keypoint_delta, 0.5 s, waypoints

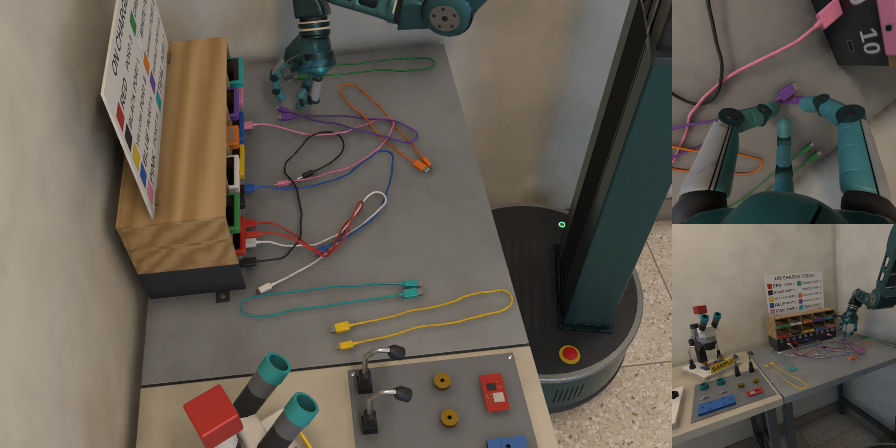R -140 1009 1131, -33 94 0, -46 -16 87, 22, tips 0 -15 153, 26 15 153, -12 7 152. Base. Camera 1058, -5 78 62, 100 6 0

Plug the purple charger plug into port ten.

R499501505499500502499499502t500500500i500500500m500500500
